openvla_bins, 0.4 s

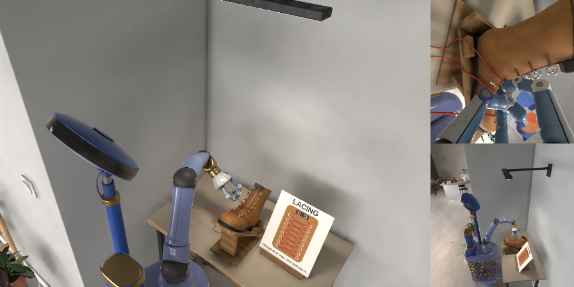R 100 264 1660, 62 78 -4, 49 -43 -76, 13, tips 0 27 99, 8 3 133, -8 3 133. Base. Camera 2174, 2 -82 -57

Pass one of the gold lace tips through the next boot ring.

138 100 90 190 85 179 0 128 128 128 128 128 128 128 128 128 128 128 128
